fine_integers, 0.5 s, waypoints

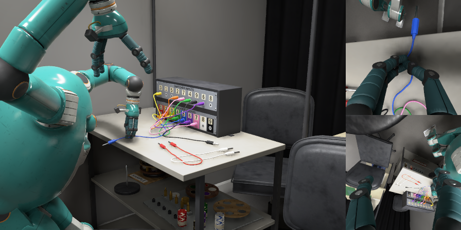R 280 -402 392, 25 25 -94, -83 55 -7, 126, tips 0 -75 146, 12 74 147, -12 74 147. L 307 247 24, -14 -4 -99, -34 94 1, 0, tips 0 6 145, 12 1 145, -12 0 146. Base. Camera 270 -1335 490, 14 96 -23, 99 -15 0
28005,-40228,39227,-13341,24598,1429,12610,0,-7490,14558,1151,7365,14673,-1152,7365,14673,30747,24745,2405,5137,-29552,270,0,0,574,14451,1151,80,14540,-1152,23,14571,0,0,0

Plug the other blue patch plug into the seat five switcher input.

28003,-40229,39228,-13341,24599,1426,12610,0,-7487,14559,1152,7360,14675,-1152,7360,14675,30967,25016,3322,4405,-29658,218,5,0,-2336,12386,1151,2307,13119,-1152,2308,13122,0,0,0
